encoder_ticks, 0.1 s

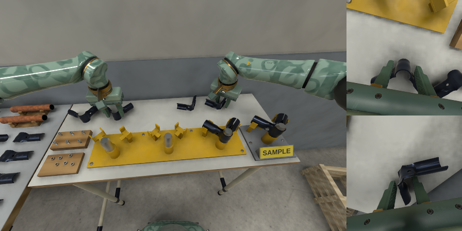R joints 100 30 -105 78 -128 92 -121, 611 -228 16, 15 -17 -97, 59 81 -5, 34. L joints 99 45 -98 95 -122 97 -154, 531 245 35, 1 0 -100, -9 100 0, 46. Torso joints 272. Base. Head 0 50. Camera 171 0 452, 64 0 -77, 0 -100 0
3185,2395,854,2930,595,3092,666,34,3174,2563,929,3129,665,3148,296,46,272,0,0,2048,2049,2616

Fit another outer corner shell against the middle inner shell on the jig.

3185,2394,854,2928,596,3092,664,26,3175,2563,929,3128,666,3148,295,38,272,0,0,2048,2049,2616
